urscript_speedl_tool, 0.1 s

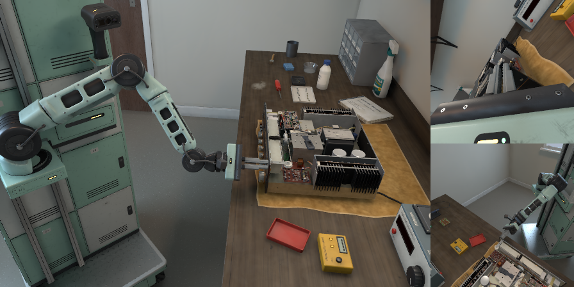R 166 680 857, 100 1 -9, -7 70 -71, 5. Camera 1603, 1 57 82, 100 -2 0

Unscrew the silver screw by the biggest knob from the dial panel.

speedl(in_tool([0.000, -0.001, 0.000, -0.10, 0.02, -0.16]), a=5)
rq_move(254)
